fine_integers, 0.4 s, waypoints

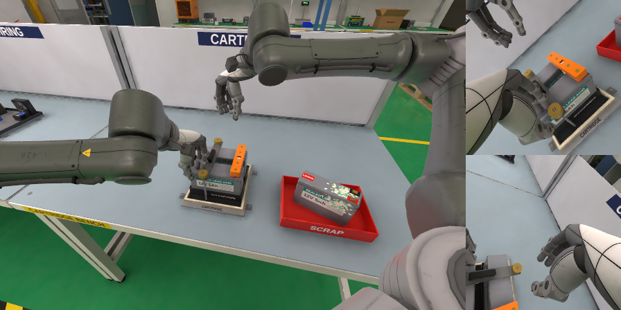R 607 -230 225, 0 0 -100, 97 24 0, 36, tips 14 25 134, 25 77 135, 6 77 135, -12 77 132. L 517 -94 125, 0 0 -100, -69 72 0, 25, tips 15 -29 134, 25 -71 135, 7 -71 135, -11 -72 131. Base. Head -24 39. Camera 135 -35 484, 71 -31 -63, -40 -92 0
60744,-23005,22469,19336,24741,-77,3573,1434,2483,13410,2496,7658,13549,605,7695,13528,-1158,7713,13179,51654,-9444,12506,11737,-29111,-58,2547,1507,-2928,13402,2494,-7089,13549,704,-7100,13518,-1107,-7185,13142,0,0,0,-4111,6815

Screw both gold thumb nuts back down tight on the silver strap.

60684,-23128,22508,19338,24731,-54,3558,1428,2455,13400,2496,7735,13547,606,7728,13541,-1155,7719,13176,47331,-12326,12504,11716,-29146,-71,2367,1460,-3047,13351,2480,-7064,13481,705,-7080,13511,-1137,-7197,13138,42,-7,0,-4088,6811
